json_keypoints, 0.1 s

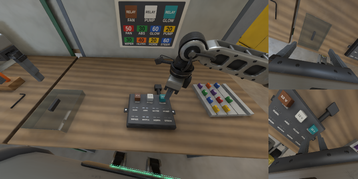R 382 -101 101, 0 1 -100, 93 -36 0, 29. L 270 411 224, 0 0 -100, 26 -97 0, 110. Base. Head 9 50. Camera 117 12 420, 64 10 -76, 16 -99 0
{"right": {"points": [381.5, -101.9, 221.1, 359.0, -92.2, 101.1, 404.5, -109.9, 101.1]}, "left": {"points": [269.8, 411.4, 343.6, 286.7, 348.6, 223.6, 253.0, 474.2, 223.6]}, "base": [0.0, 0.0, 0.000], "head": [0.157, 0.866]}

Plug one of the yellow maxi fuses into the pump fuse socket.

{"right": {"points": [383.4, -145.9, 221.0, 362.3, -133.8, 101.0, 404.3, -158.7, 101.0]}, "left": {"points": [269.7, 411.2, 343.5, 286.6, 348.5, 223.4, 252.9, 474.1, 223.5]}, "base": [-0.1, 0.0, 0.000], "head": [0.156, 0.865]}
